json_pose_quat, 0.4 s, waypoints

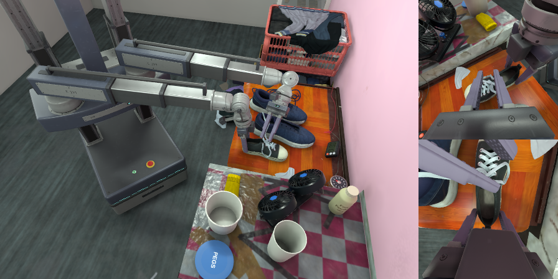R 569 413 32, 15 14 -98, 69 -72 0, 51. L 620 463 107, 38 -65 -66, -91 -39 -14, 24. Camera 1034 -57 912, -52 31 -80, 53 85 -1
{"right": {"position": [0.569, 0.413, 0.032], "rotation": [0.039, -0.924, -0.369, -0.096], "gripper": 0.051}, "left": {"position": [0.620, 0.463, 0.107], "rotation": [0.171, 0.746, -0.523, 0.373], "gripper": 0.024}}

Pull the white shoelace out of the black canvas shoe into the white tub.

{"right": {"gripper": 0.041}, "left": {"position": [0.612, 0.469, 0.103], "rotation": [0.227, 0.844, -0.358, 0.330]}}
